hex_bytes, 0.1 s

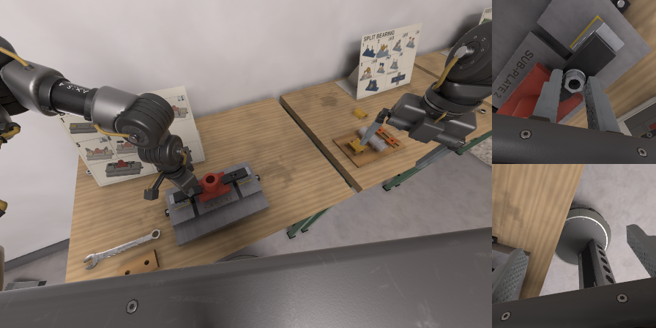R 337 325 255, 0 100 0, 84 0 -55, 110. L -190 522 253, -1 100 1, -79 -1 61, 25. Base. Camera 638, 0 83 56, 100 0 0

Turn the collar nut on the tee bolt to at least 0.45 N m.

800800800800800800000800800800800800800FFA800800800
